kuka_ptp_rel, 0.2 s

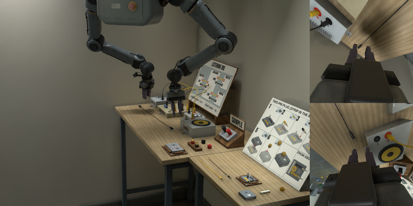R joints 18 47 -91 109 -44 -61 91, 117 -214 926, -3 -11 -99, 61 -79 7, 26. L joints 24 24 -73 83 -28 -69 -7, 387 120 919, 30 19 -93, -93 26 -25, 26. Torso joints 727. Base. Camera -1812 -1038 1580, 86 43 -27, 45 -89 0

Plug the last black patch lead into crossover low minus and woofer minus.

R: PTP_REL {A1 -1.46, A2 -8.54, A3 7.06, A4 -7.93, A5 -21.26, A6 0.81, A7 10.47}
L: PTP_REL {A1 3.83, A2 -1.64, A3 -6.03, A4 -4.10, A5 0.00, A6 -3.75, A7 -3.77}
